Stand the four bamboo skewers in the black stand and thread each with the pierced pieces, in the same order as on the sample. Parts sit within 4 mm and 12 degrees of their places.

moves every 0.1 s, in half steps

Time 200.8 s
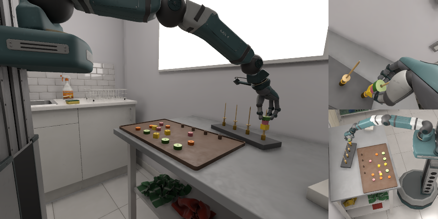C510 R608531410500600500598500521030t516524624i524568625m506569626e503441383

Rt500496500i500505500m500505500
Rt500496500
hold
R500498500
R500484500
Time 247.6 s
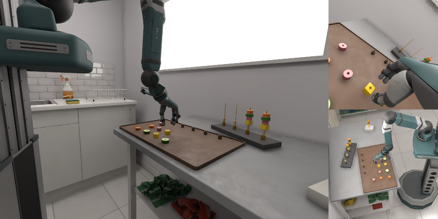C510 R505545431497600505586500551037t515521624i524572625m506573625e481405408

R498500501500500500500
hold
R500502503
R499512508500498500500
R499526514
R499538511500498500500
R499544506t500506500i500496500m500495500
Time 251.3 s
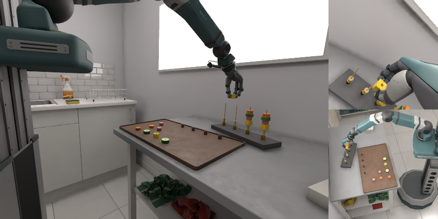C510 R588511445497600505594501534021t515529624i524565625m506564625e493416398

R546496506
R523498502
R507498499
R502500499
hold
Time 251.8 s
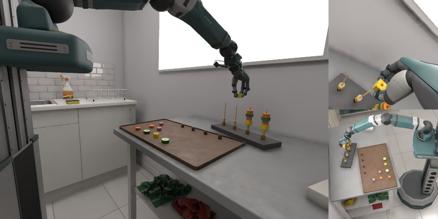C510 R594510446498600506595500532021t515529624i524565625m506564625e495423398

R500504500
R498514504
R497524505
R499532506
R500532503
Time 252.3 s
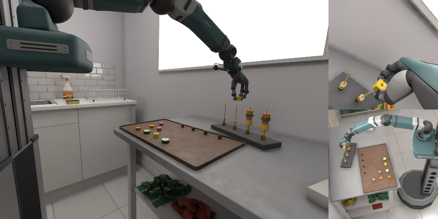C510 R594515447498600506595500533021t515529624i524565625m506564625e496426398

R498526501
R500520500
R500522500
R500528500
R500540500
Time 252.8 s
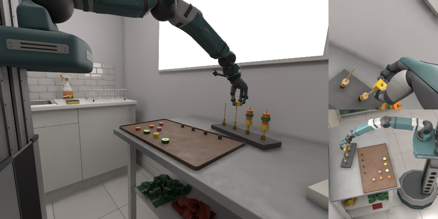C510 R594522447498600506595500533021t515529624i524565625m506564625e496431399

R500556500
R500564500
R500564500
R500552500
R499538498t500504499i500499500
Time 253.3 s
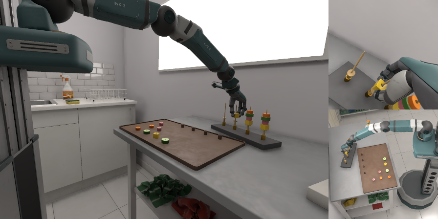C510 R594538447498600506595500533021t515529624i524565625m506564625e497445399

R499522498t500501500m500499500
R502508499t500499500i500501500m500501500
Rt500497500i500503500m500503500
R500500500
hold
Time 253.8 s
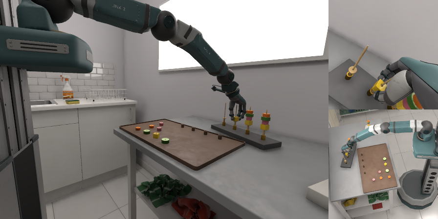C510 R594541447498600506595500533026t515526624i524568625m507566625e497448399

Rt500499500i499500500m500503500
R500498500t500499500
R500484500
R500464500i500501500
R500436500
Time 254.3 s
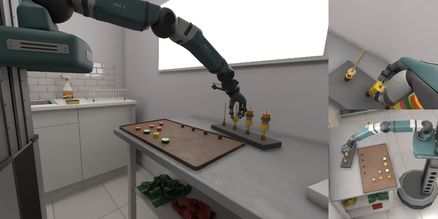C510 R594537447498600506595500533028t515525624i523568625m507569625e497444399

R500416500
R497412500
R492424499498498501500t500498500i500501500m500501500
R470442498498496501500
R446464500497494500500
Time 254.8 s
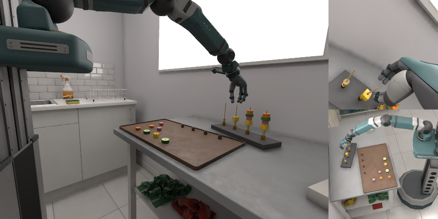C510 R591517447498600506594500534031t515524624i523570625m507570625e495424399

R420488501497492500500
R400506502497490500500
R393518499497490500500
R392526501498490501500
R395534501498490501500
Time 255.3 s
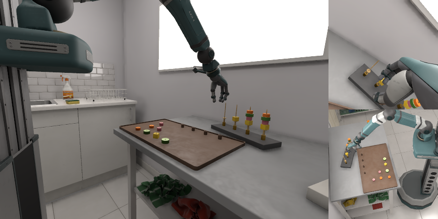C510 R566518447499600504591499542031t514524624i523570625m507570625e486404400

R395538501497488500500
R395538501497486500500
R396538503498488501500
R396542503498488501500
R399542503497486500500
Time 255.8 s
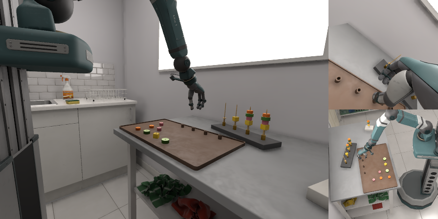C510 R538529447499600502585499552032t514523624i523570625m507570625e480399404

R399542503497484500500
R396542503498484501500
R398542501498486501500
R398542501498484501500
R403540502500484500500
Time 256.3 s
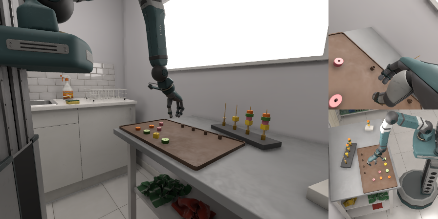C510 R511540446500600500577500564032t514523624i523570625m507570625e476402412

R410536501500484500500
R430528503500488500500
R453518502500492500500
R476508502
hold
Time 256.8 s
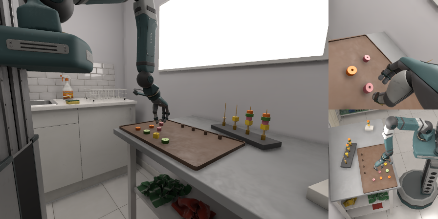C510 R495546446500600500570500571032t514523624i523570625m507570625e473406419

R498500501
hold
R498502501
R496512508500498500500
R495524512500496500500
R495534512
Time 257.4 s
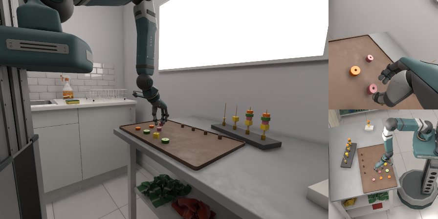C510 R494550448500600500569500572032t514523624i523570625m507570625e473409421

R496542508500498500500t501505500i500496500m500495500
R497540503
R500530500m500495500
R500516500t500503500i500496500m500495500
R500506500t500503500m500495500
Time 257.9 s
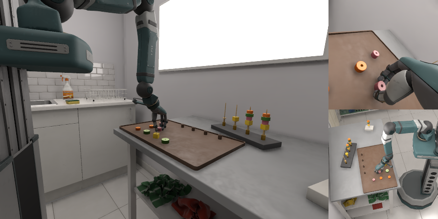C510 R494558449500600500569500573021t515528624i523565625m507564626e475417424

Rt500498500i500496500m499500500
Ri500496500m500501499
Ri500496500
Rt500504500i500501500m500498500
R500498500t500506500i500501500m500497500
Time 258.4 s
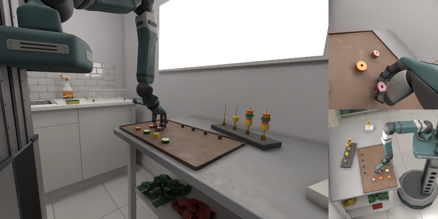C510 R493558449500600500569500573021t515527624i524562625m506563625e475417424

R500488500
R504478499t500504499i500498499m500497499
R517472499500504500500t500504499i500497499m500496499
R536468499500506500500t500505499i500496499m500495499
R558460499500510500500
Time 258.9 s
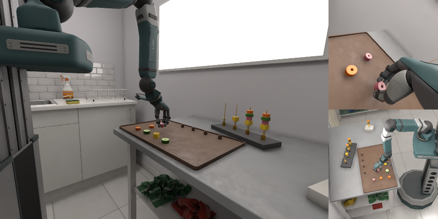C510 R499551449500600500571500570019t515528625i524561625m507562626e475412421

R577452499500514500500i499498500
R587448496500514500500
R593448496500514500500
R596448497500514500500
R596450497500512500500
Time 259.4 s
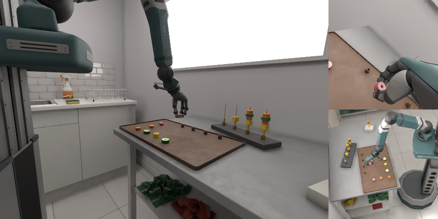C510 R523537449500600500580500560019t515528625i523561625m507562626e478403411

R596452494500512500500t500506498
R597452495500512500500
R597454495500510500500
R599456494500510500500
R599458494500510500500
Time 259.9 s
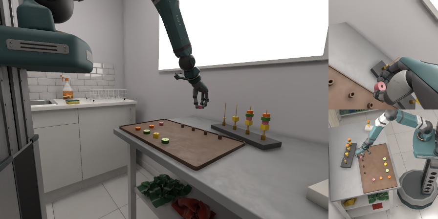C510 R549525448499600500586501552019t515528624i523561625m507562626e482401403

R598458497500510500500
R600460496500508497500
R600462496500508497500
R601468494500508500500
R601470497500508500500t501506499m500496498
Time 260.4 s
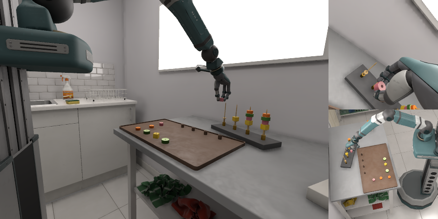C510 R576515447499600500590501545019t515528624i523561625m507562626e488408400

R596478497500508497500t501507499
R588484497500506497500i500497499m500495498
R567492497500504497500
R546496499t500507498
R522500498502502499500
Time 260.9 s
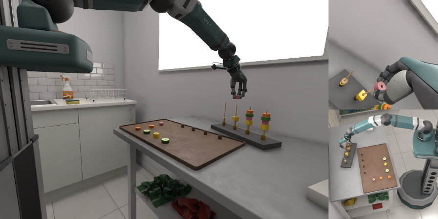C510 R594512447500600500591501541018t515528624i524561625m507562625e495424399

R509500498
hold
hold
R500514503
R498526504
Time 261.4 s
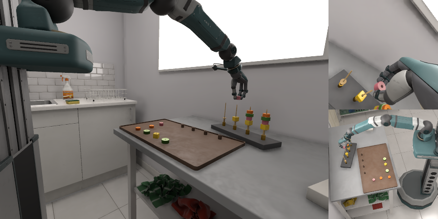C510 R594514447500600500591500540018t515528624i524561625m507562625e495426399

R500530503
R501526502
R500522500
R500520500
R500524500
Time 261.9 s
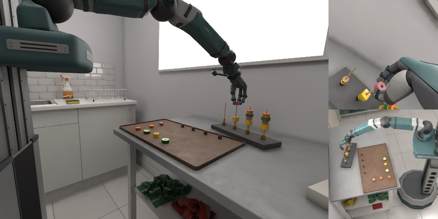C510 R594521447500600500591500540018t515528624i524561625m507562625e496431399

R500536500
R500548500
R500558500
R500552500
R500538500t500506499i500499500m499496499
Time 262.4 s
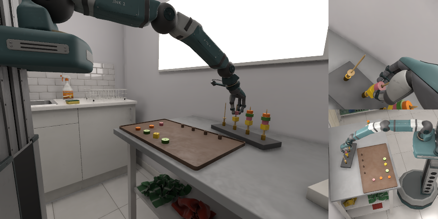C510 R594534447500600500591500541018t515528624i524561625m507562625e497441400

R500520500t500502500m500499500
R500510500t500499500i500501500m500501500
R500502500t500497500i500503500m500503500
Rt500495500i500505500m500505500
Rt500495500i500507500m500507500
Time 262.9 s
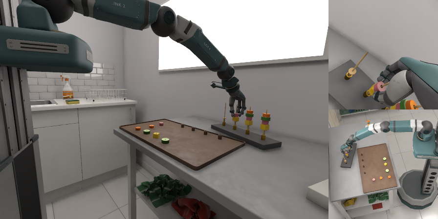C510 R594536447500600500591500541026t515524625i524565625m507566626e497444400

Rt500499500
Rm500502500
R500494500
R500480500
R500460500
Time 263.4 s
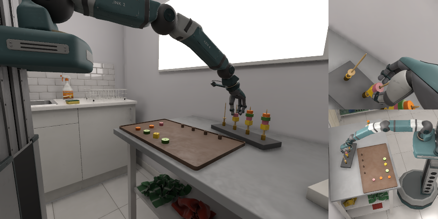C510 R594533447500600500591500541030t515524624i524569625m507569626e497442400

R500436500
R497424497t500495500i500505500m500505500
R489428493
R475442489
R450460477
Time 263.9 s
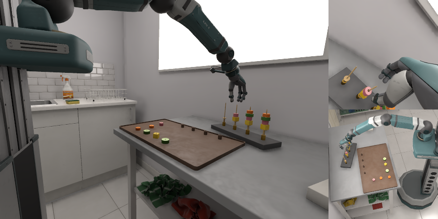C510 R590516446500600501591499540040t515520624i524574625m507574626e495424399

R425480466
R410496457
R404510455
R404520455
R404526455
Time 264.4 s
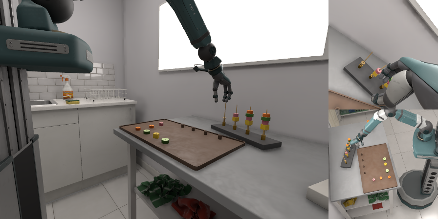C510 R566517434501600501591499540040t515519624i524574625m507574626e486401395

R405530457
R406534455
R408536457
R406538455
R408540457
